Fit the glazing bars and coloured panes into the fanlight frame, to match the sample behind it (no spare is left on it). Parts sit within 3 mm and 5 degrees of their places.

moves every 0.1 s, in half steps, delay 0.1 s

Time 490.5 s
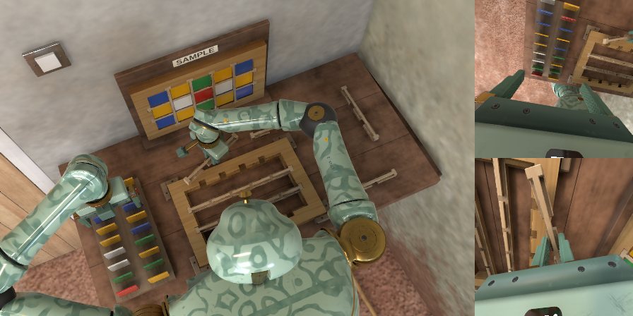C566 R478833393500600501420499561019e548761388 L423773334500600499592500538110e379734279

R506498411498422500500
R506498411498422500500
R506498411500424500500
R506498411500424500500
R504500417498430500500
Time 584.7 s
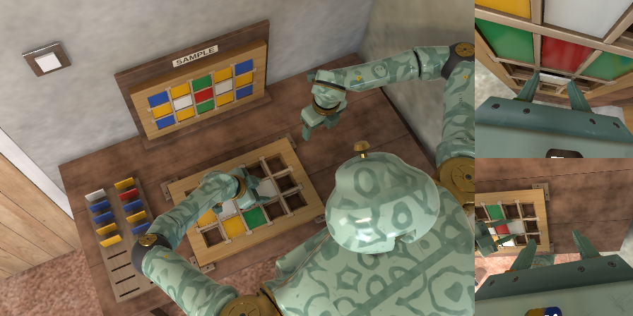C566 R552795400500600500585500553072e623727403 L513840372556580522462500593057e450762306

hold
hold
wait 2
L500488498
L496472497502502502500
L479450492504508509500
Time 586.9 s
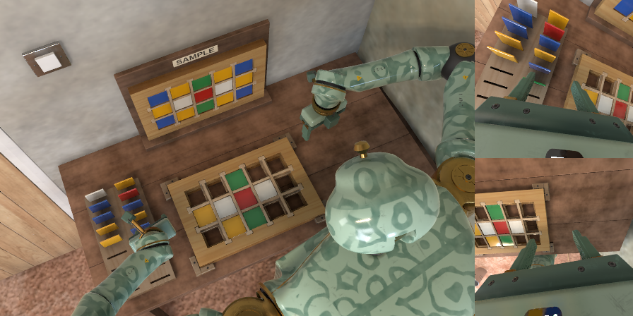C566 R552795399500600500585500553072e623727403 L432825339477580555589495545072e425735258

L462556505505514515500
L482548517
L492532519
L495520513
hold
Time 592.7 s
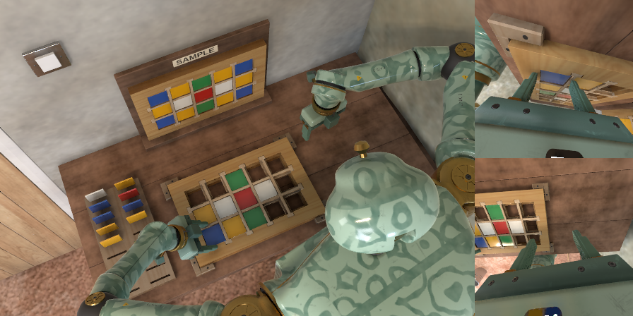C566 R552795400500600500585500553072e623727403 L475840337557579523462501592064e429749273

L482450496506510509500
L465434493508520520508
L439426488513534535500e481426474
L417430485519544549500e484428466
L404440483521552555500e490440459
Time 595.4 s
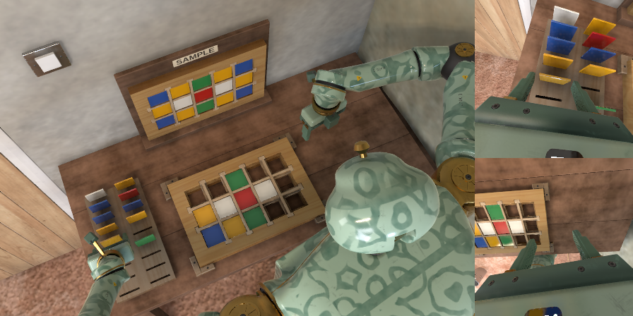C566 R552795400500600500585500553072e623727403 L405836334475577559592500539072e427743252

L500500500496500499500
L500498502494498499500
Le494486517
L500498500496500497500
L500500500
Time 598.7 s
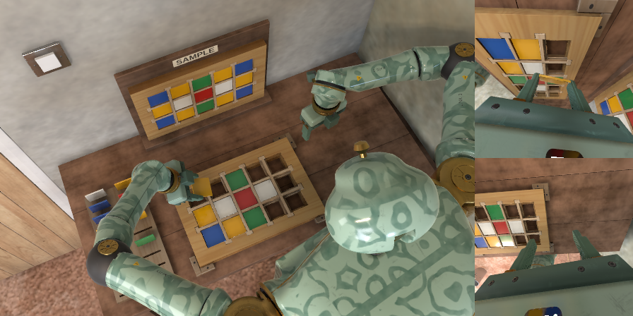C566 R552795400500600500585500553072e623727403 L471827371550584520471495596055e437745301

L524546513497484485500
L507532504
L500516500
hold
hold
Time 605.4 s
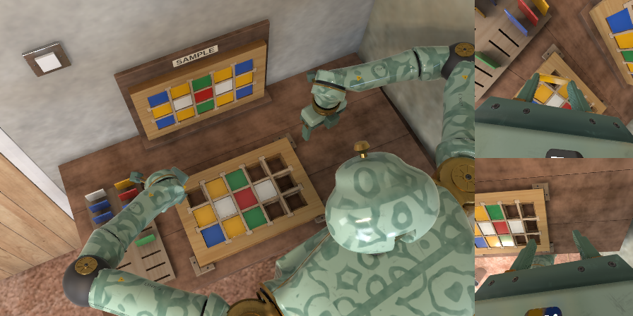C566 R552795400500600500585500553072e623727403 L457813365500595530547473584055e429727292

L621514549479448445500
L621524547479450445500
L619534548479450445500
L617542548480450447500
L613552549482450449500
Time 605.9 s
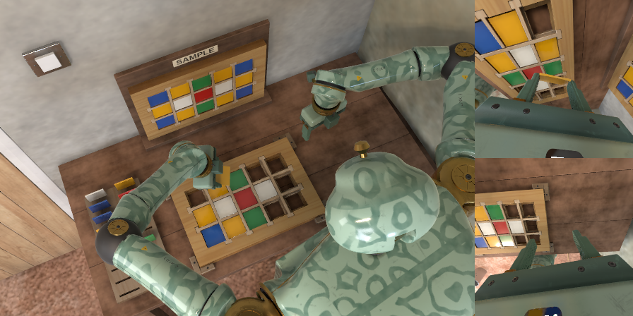C566 R552795400500600500585500553072e623727403 L488820378535592519493482598055e441738309

L603560545483452452500
L581562535486462460500
L556560524491474474500
L528546512496486487500
L509532504
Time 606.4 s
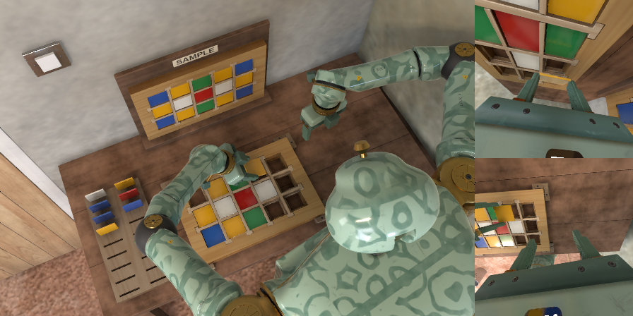C566 R552795400500600500585500553072e623727403 L506834387555581522462501593055e454756315

L498516500
hold
hold
L500500500500500500500
hold
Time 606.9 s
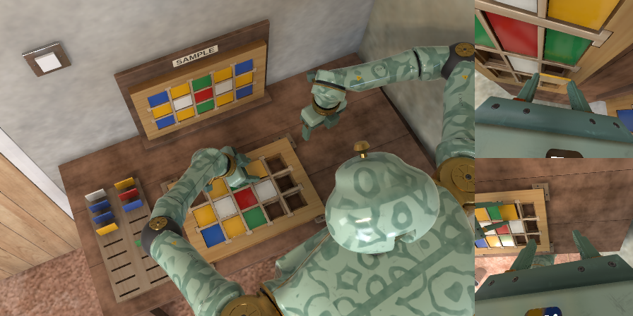C566 R552795400500600500585500553072e623727403 L506836387555581523462500592055e455758315

hold
L500498498
hold
hold
L500504500500500498500
L500508500503500496500
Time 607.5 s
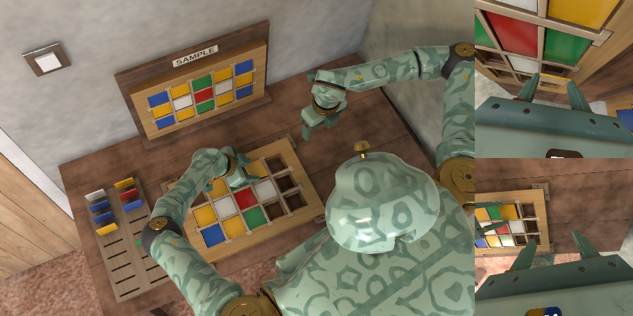C566 R552795400500600500585500553072e623727403 L506837387555580523462500592055e455758315

L502514500503500496500
L502516500
L504512501
L504508499
L504504499
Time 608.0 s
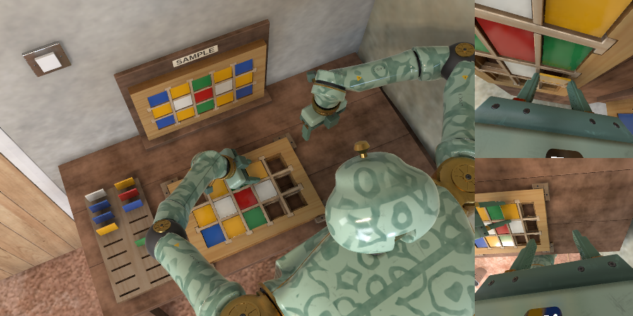C566 R552795400500600500585500553072e623727403 L507840387556579524462500592055e457761314

L502502500500500500510
L500500500500500500509
hold
hold
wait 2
L500486500
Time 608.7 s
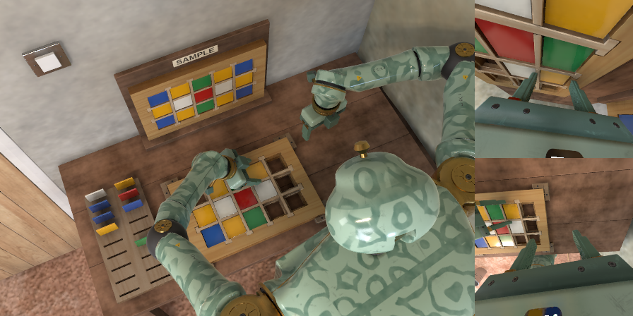C566 R552795400500600500585500553072e623727403 L507840387556579524462500592064e458762314

L498472498502502500500
L484452491503506507500e464456497
L463442480505514513508e451438492
L433438466511524525500
L407444453513534535500
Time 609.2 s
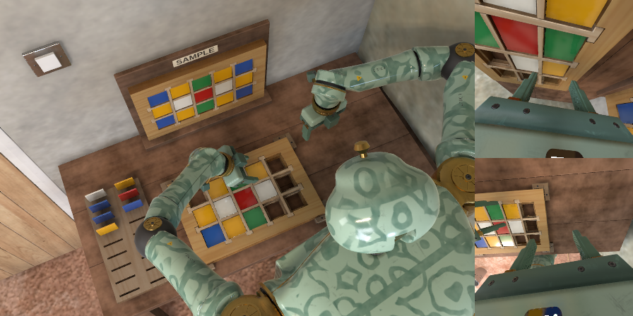C566 R552795400500600500585500553072e623727403 L502830385552582523468494595072e448750312

L391448443516538542500
L385454442518540544500
L381462441518542544500
L377468441517544546500
L375476440517544548500
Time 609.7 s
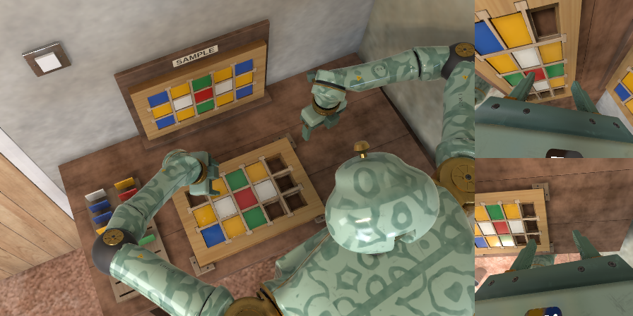C566 R552795400500600500585500553072e623727403 L477819372530593522503476597072e435736301

L373482440517544548500
L373490442517544548500e468476414
L373498440517544548500e475486411
L375506442519544549500e482500409
L377512443519544549500e488508408
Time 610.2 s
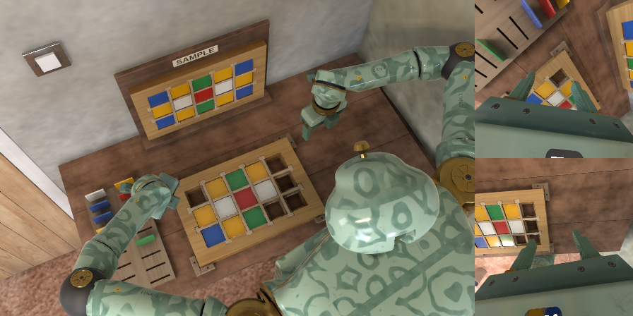C566 R552795400500600500585500553072e623727403 L442815355498594533555473579072e425729274

L381520443519542547500e494510409
L382528446517542546500
L390536449518540544500
L400542458516534540500
L424550472513526529500
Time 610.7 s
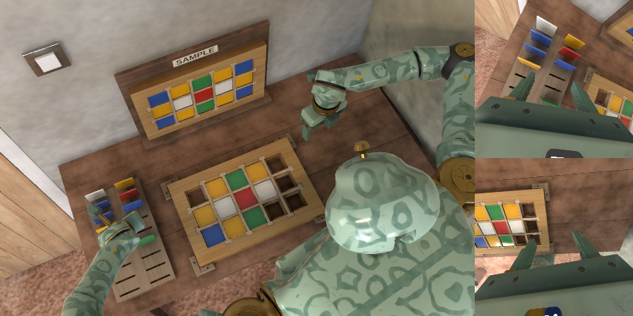C566 R552795400500600500585500553072e623727403 L412823341478582553587492549072e425734255

L451554492507516518500
L473552511502508509500
L488542520
L494528519502498500500
L496516511
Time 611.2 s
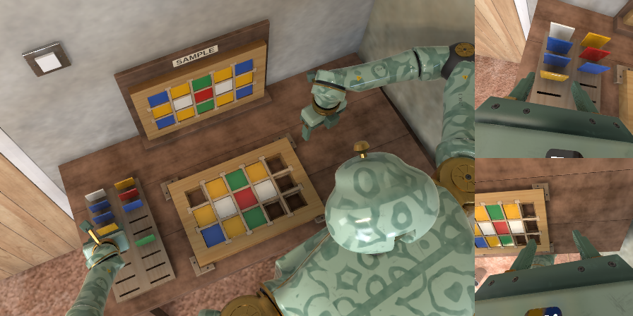C566 R552795400500600500585500553072e623727403 L402835341475577559592501538072e426743259

L497506505
hold
hold
hold
hold
L502500500500500500473
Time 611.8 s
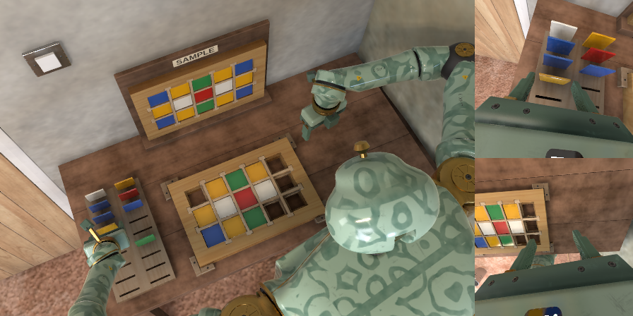C566 R552795400500600500585500553072e623727403 L401836343475577559592500539072e427744260

hold
L500498500
hold
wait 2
L500490498
L502476498
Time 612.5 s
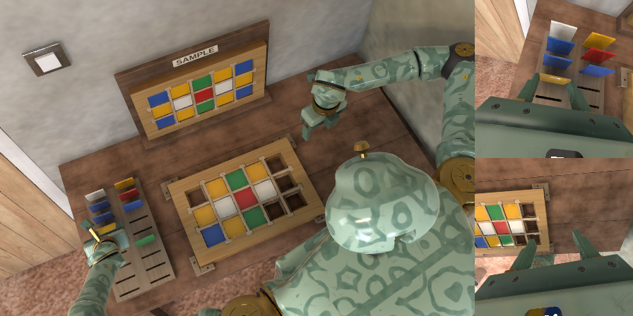C566 R552795400500600500585500553072e623727403 L401836343475577559592500539055e427744260

L504448501498498498500
L514426503497496495500
L542420504495486487500e490436490
L574430507491476476500
L606444509485466464500
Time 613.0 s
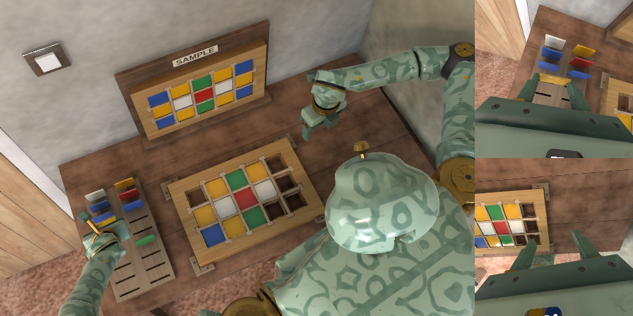C566 R552795400500600500585500553072e623727403 L410820344476581554587494548055e424731257

L629460510482460456500
L640470512481456451500
L644480513479454451500e501480567
L648488514479454451500
L650496516479454451500
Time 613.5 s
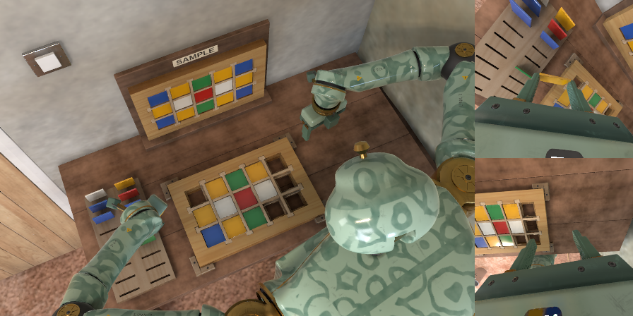C566 R552795400500600500585500553072e623727403 L444813347495594533555475579055e424726270

L650504516479454451500
L650512514479454451500
L650520514482454449500e522526574
L648528516482456449500
L645536517481456451500
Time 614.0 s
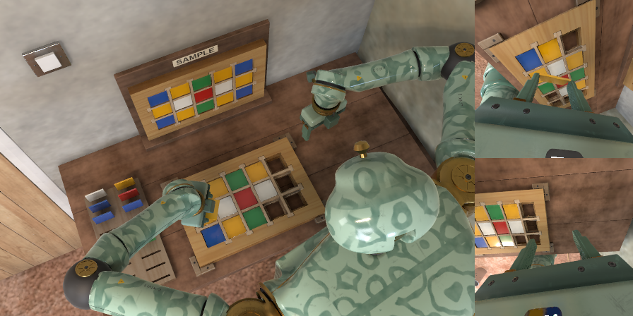C566 R552795400500600500585500553072e623727403 L482816351525595520507477597055e429731289

L641542518483456454500
L635548519482456456500
L627552515484460458500
L605556513489466465500
L574554509493476474500
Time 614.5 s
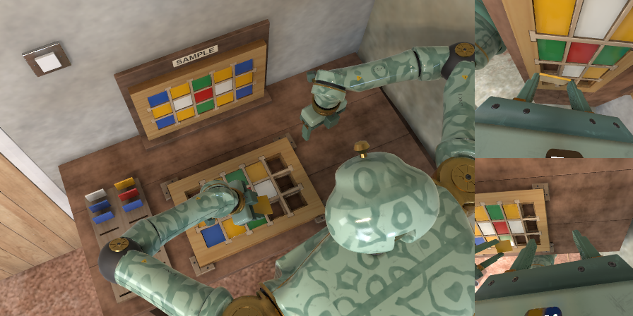C566 R552795400500600500585500553072e623727403 L514829355550584520468496595055e439750301

L540544506495486485500
L516530503
L504516501
hold
hold
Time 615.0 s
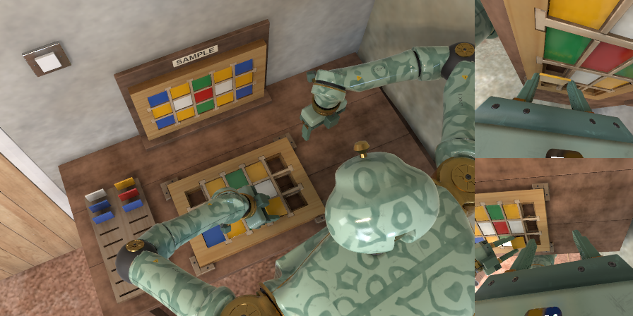C566 R552795400500600500585500553072e623727403 L519836356555581522462501593055e443757302

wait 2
L500504502502498498500
L500510502
L502516502
L504516501
L504514501
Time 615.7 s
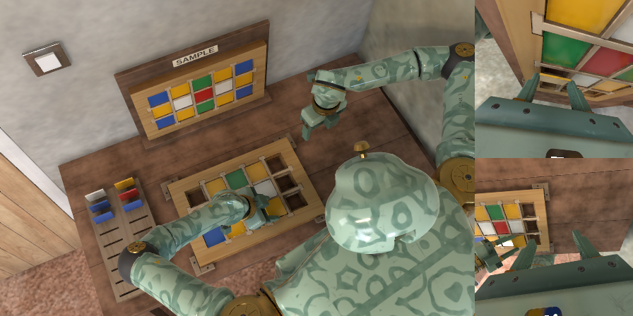C566 R552795400500600500585500553072e623727403 L520839357555580523461500592055e444759301

L502510500
L502506500500498498500
L502502500500498498510
L500502500500500500509
hold
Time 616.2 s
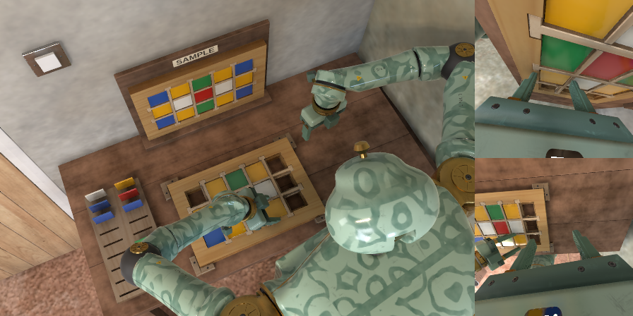C566 R552795400500600500585500553072e623727403 L520841357556580523461501592064e445760301

hold
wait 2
L500488500
L498474500502500502500e489478504
L482454498505506507500
L460440496507516516508
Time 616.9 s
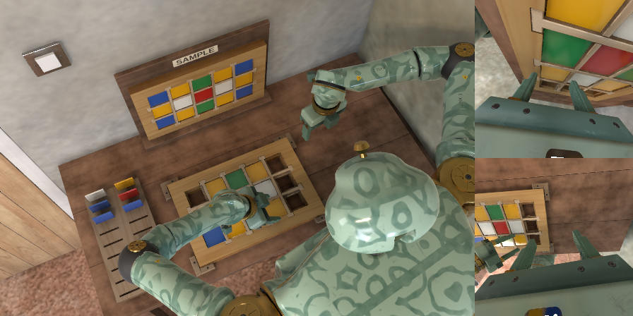C566 R552795400500600500585500553072e623727403 L519836357554581523462498593064e443756302

L429434496511528529500
L403438495514538540500
L383446493519544547500
L375452493519546549500
L369460494520550551500
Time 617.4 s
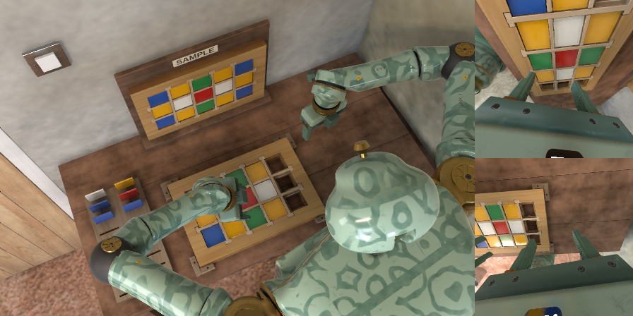C566 R552795400500600500585500553072e623727403 L494821355532592522498478598072e433737297

L364468495520550555500
L362478497521550555500e478456457
L362488499521552555500
L362498499520552555500
L364508499520550555500
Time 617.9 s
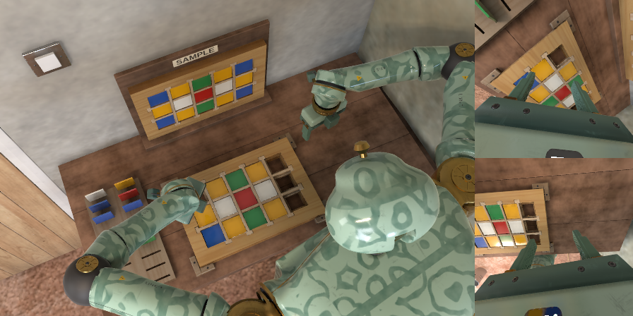C566 R552795400500600500585500553072e623727403 L462815355502595531547472583072e428728287

L365518499521548555500
L369528500522548553500e491522445
L378538500520546551500e496528458
L389546502518542544500
L417556506512530533500
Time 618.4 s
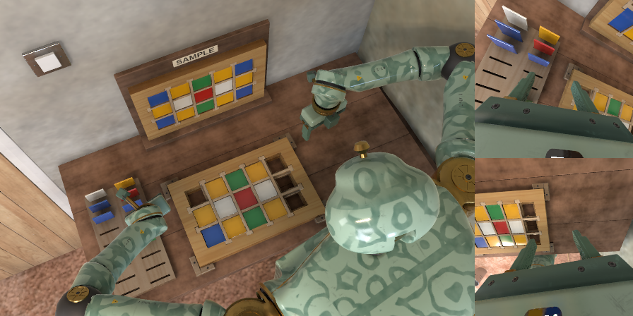C566 R552795400500600500585500553072e623727403 L427823355477581554588493547072e425733272

L447558512508520522500
L472552519
L486542520
L494530517
L498518510
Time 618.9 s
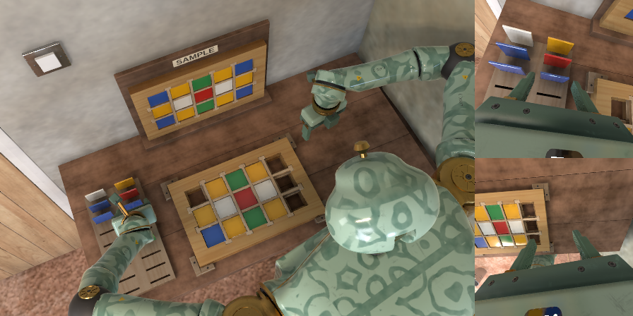C566 R552795400500600500585500553072e623727403 L418835359475577558592500539072e427743276

L499506506
hold
hold
hold
L500500498
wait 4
L500500498500500500473
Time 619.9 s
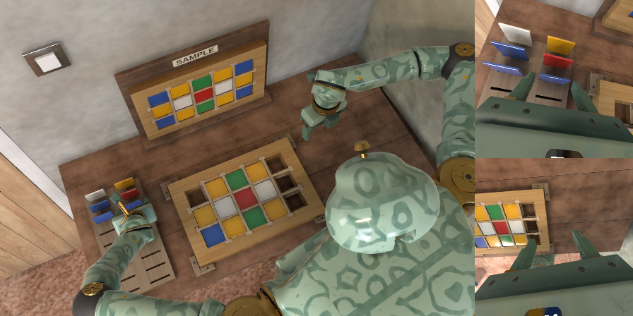C566 R552795400500600500585500553072e623727403 L418836360475577558592500539072e428744277

hold
hold
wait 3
L498490498
L500476498
L502452500
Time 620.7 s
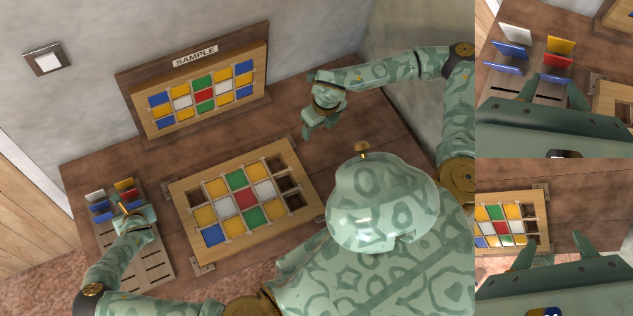C566 R552795400500600500585500553072e623727403 L418835360475577558592500539055e427742276

L510432502498496498500
L533422511495488487500
L562428519491478476500
L592442529484468466500
L613456535480460457500
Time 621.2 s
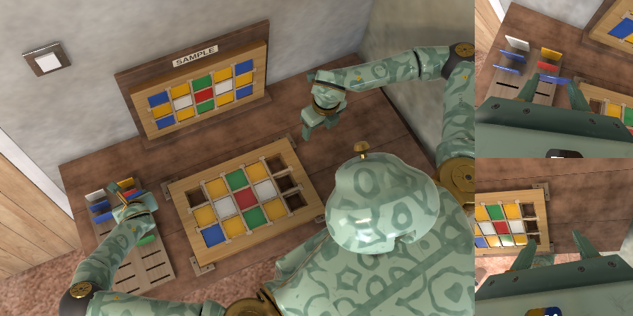C566 R552795400500600500585500553072e623727403 L427819362478582552586492550055e426730279

L625468537479454453500
L631478539479454451500
L633486539480454449500e534490582
L633494539480454449500e539498579
L633502539480452449500e544510576
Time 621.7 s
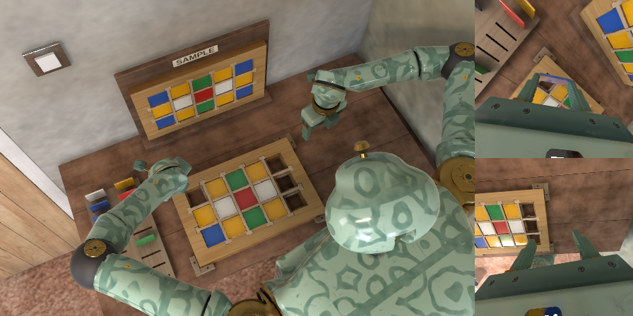C566 R552795400500600500585500553072e623727403 L458813372499595531551474582055e434726300

L633512539481452451500
L633520539481454451500
L629528538481456451500
L627536540481456451500
L623542539483456454500
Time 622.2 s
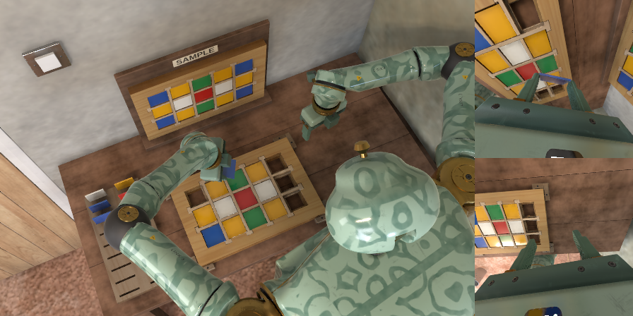C566 R552795400500600500585500553072e623727403 L489817382526594520507478597055e444733314

L616548540484456456500
L607554536486460458500
L584558529488468467500
L557556520492478478500
L527544509498488489500
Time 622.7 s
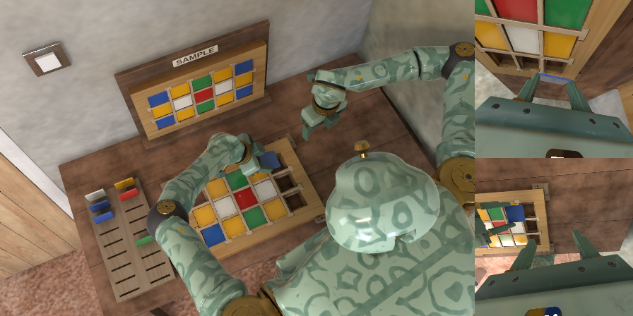C566 R552795400500600500585500553072e623727403 L519831392554582521465499594055e463756322

L508530502
L498516500500498500500
hold
hold
hold
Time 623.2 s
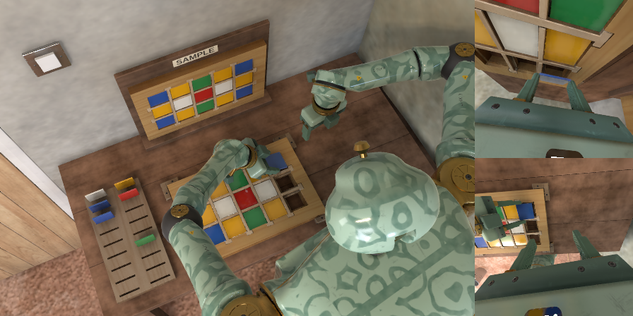C566 R552795400500600500585500553072e623727403 L521836393555580522461501592055e466759322

hold
L500504500502500498500
L502510500
L504514501503500496500
L504516503
L504514501
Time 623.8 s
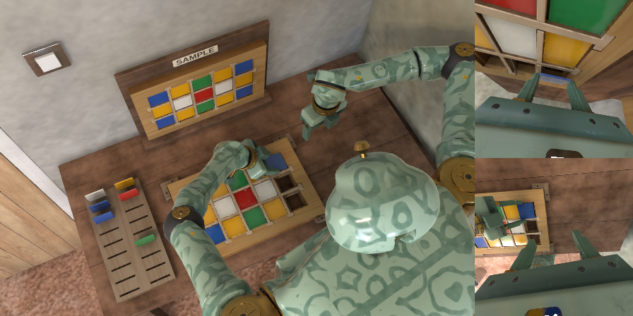C566 R552795400500600500585500553072e623727403 L522839394557579523462500592055e468762321

L504510501
hold
L502502500500500500510
L500500500500500500509
hold
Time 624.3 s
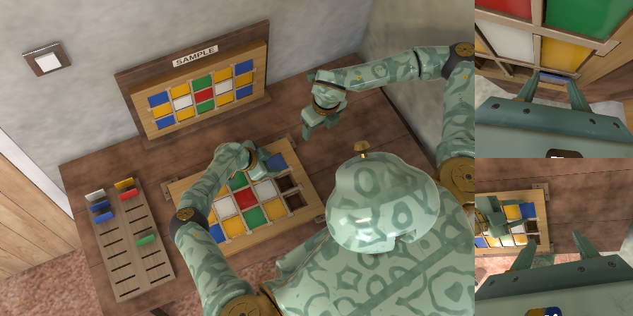C566 R552795400500600500585500553072e623727403 L522840394557579524462500592065e469763321

L500500498
hold
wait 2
L500488500
L496474497502502502500
L481454492503506507500e460456504
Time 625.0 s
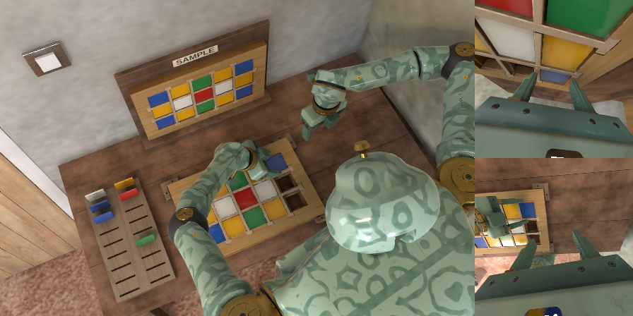C566 R552795400500600500585500553072e623727403 L522838394557579524462500593064e467761321

L460442484505512513508
L428440471510522522500
L402446460512530531500
L385452452515536536500
L380454449514538540500
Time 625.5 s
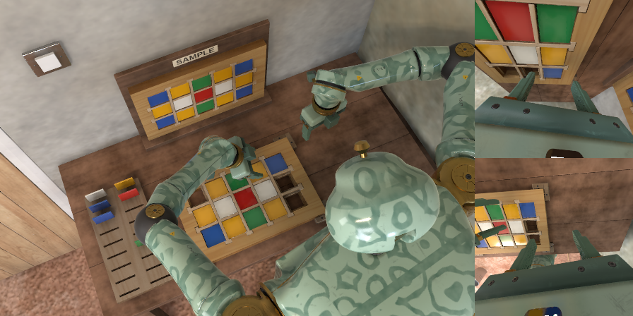C566 R552795400500600500585500553072e623727403 L503824386543588521483485597072e450745317

L376462448516538540500e436432452
L373468450516538542500e442440445
L371474450516538542500e447452438
L369478449516538542500
L369484451516540544500
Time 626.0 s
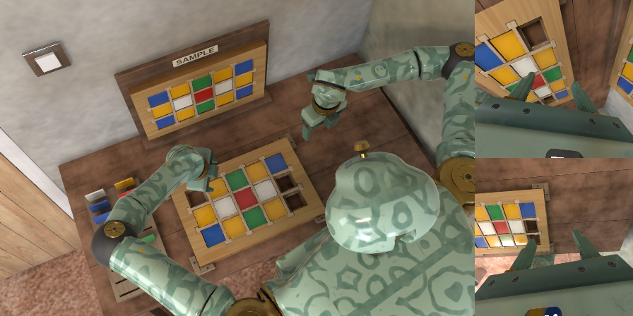C566 R552795400500600500585500553072e623727403 L470816373517595525523472593072e434731301

L369492451516540544500
L369498451516540544500
L369502451516538542500
L371508452516538542500e476502416
L373514452516536542500e482504417
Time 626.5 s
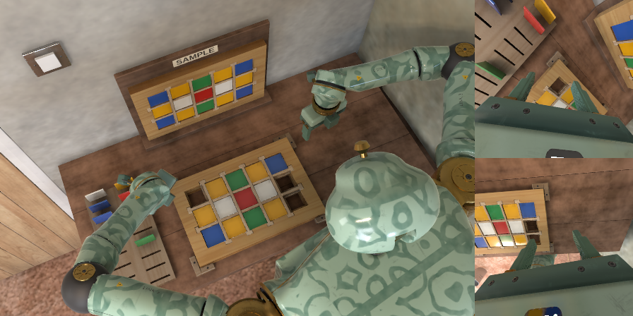C566 R552795400500600500585500553072e623727403 L437816360493593537564476573072e426729280

L375520452516536542500e489512424
L377528453516536540500e493518431
L384534456516536540500
L393540462515532536500
L418546479511524527500
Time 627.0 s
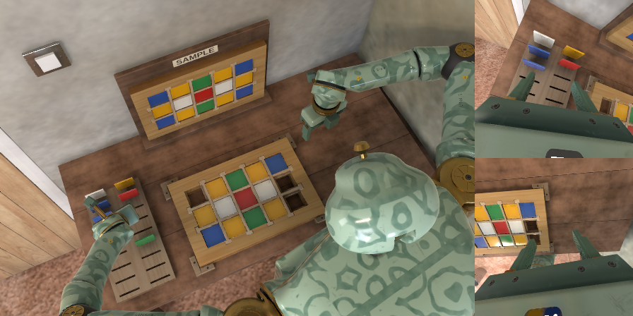C566 R552795400500600500585500553072e623727403 L406824349477581555589495545072e424734263

L446552495507514518500
L473550513
L486544520
L494528519
L497516514500500500500
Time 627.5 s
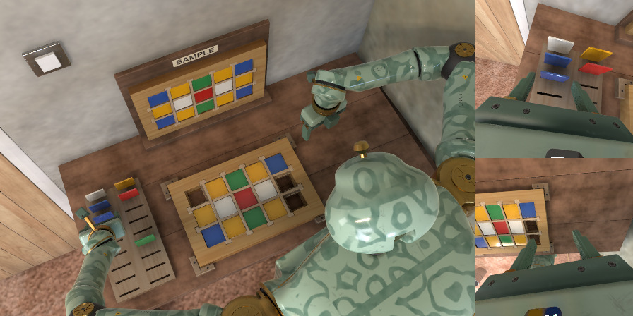C566 R552795400500600500585500553072e623727403 L398835350475577558592501539072e426743269

L499506506
L500502502
hold
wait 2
L502498500500500500473
hold
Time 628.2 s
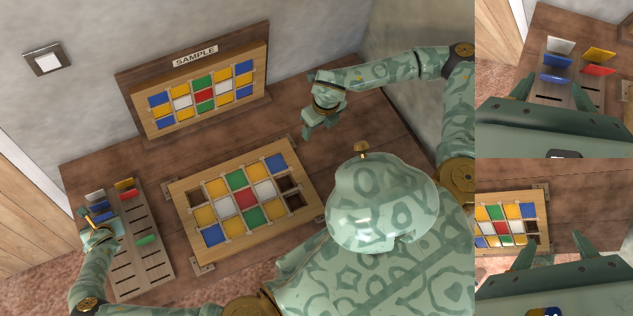C566 R552795400500600500585500553072e623727403 L398836351475577558592501539072e427744270

hold
hold
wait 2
L500490498
L500478500
L502452500
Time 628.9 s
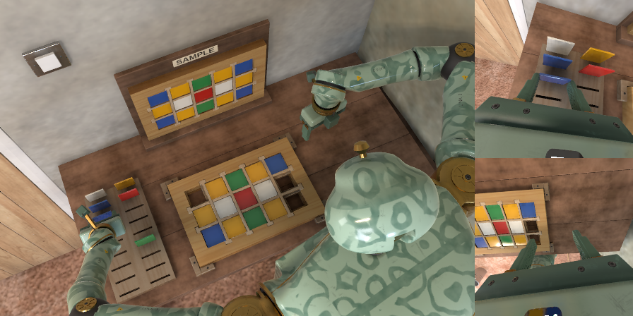C566 R552795400500600500585500553072e623727403 L398835351475577558592501539055e427743270

L510430502500498498500
L535426501496490489500
L563432502492482480500
L595448505487474471500
L619462508487468465500
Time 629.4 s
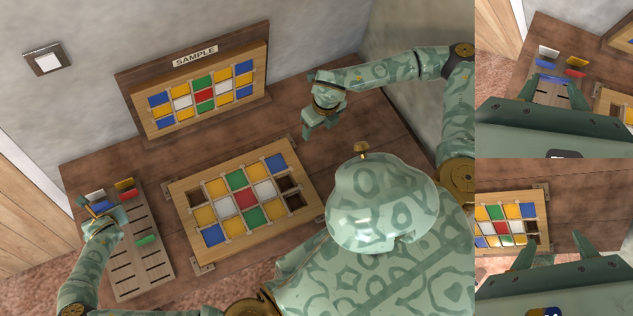C566 R552795400500600500585500553072e623727403 L409818352478583552586492550055e424730266

L631470508485464462500
L635476509483464462500
L637482509484464460500
L639490510484464460500e509492559
L639494510484464460500e513492568
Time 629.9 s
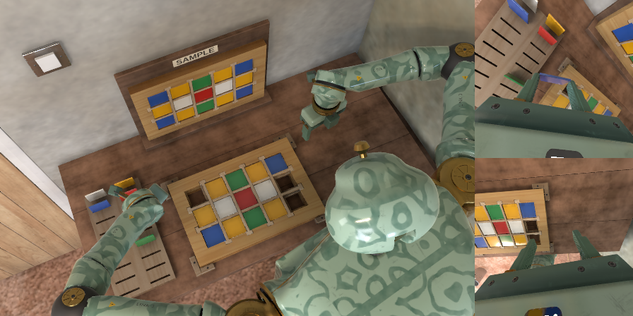C566 R552795400500600500585500553072e623727403 L443813354493593535559475577055e425727276

L641498510484464460500e516496571
L641504508484462458500
L639510508484462460500
L639516510484464460500
L636520511484466460500
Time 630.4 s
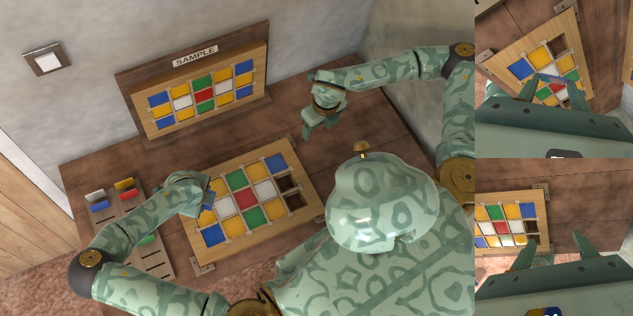C566 R552795400500600500585500553072e623727403 L479814357517596523521474594055e430730294

L636524511486464460500
L635528511486464460500
L632534512488464461500
L628540512487464463500e547566542
L624542513487466465500e552570535
